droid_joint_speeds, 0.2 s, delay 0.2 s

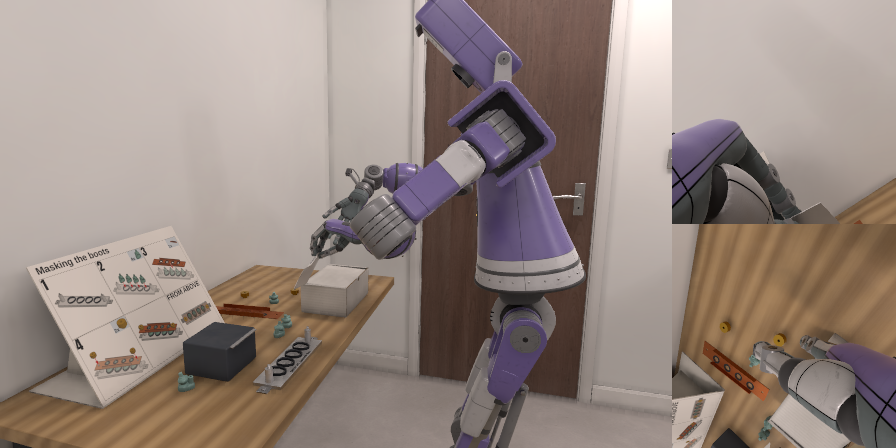R joints 41 55 -32 88 110 -65 97, 485 -196 257, 14 99 3, 26 -1 -97, 49, tips 69 87 87, 34 146 93, 6 157 97, -23 148 93. L joints 59 46 -96 129 -33 -85 98, 431 101 199, 67 -1 -74, -74 0 -67, 0, tips 15 -38 124, 21 -49 125, 5 -52 125, -12 -51 121. Torso joints 536. Base. Camera -20 1244 511, 33 -93 -19, -94 -33 -1

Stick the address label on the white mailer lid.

[0.00, 0.01, 0.01, 0.01, 0.00, 0.00, 0.00, 0.49, 0.000, 0.000, 0.000, 0.000, 0.000, 0.000, 0.000, 0.000, 0.000, 0.000, 0.000, 0.000, 0.00, -0.79, 0.06, -0.47, 0.08, -0.27, -0.18, 1.00, 0.000, 0.000, 0.000, 0.000, 0.000, 0.000, 0.000, 0.000, 0.000, 0.000, 0.000, 0.000, -0.002, 0.000, 0.000, 0.00]
